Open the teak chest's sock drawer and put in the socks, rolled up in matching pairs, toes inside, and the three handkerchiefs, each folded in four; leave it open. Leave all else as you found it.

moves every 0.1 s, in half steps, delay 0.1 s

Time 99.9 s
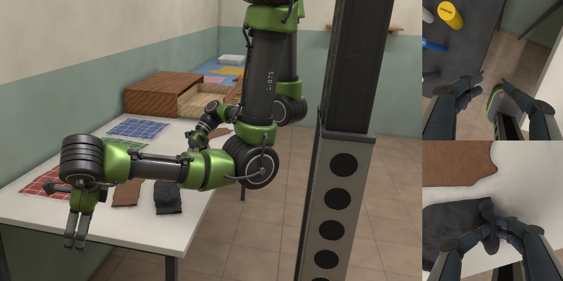C522 R486657566487598487571518568002t500492641i512511644m488510644e562583524 L430626412479598500498500600034t500526645i512475647m488475647e522584427

R497494495525500475500
R497496495525500475500
R495494495525500475500
R495494495523500476500
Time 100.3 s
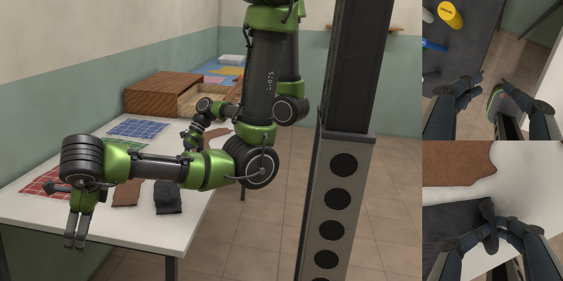C522 R486657566501600501572498569002t500492641i512511644m488510644e564582525 L430626412479598500498500600034t500526645i512475647m488475647e522584427

R497494497517502484500i500481491
Rm500481491
hold
R502500500
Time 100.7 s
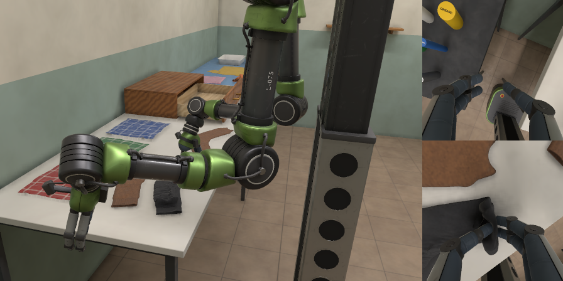C522 R485656565512599512572483568002t500492641i512512644m488511644e565583528 L430626412479598500498500600034t500526645i512475647m488475647e522584427

hold
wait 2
R500496500503500497500
R500492498508500492500
R497486497513500487500
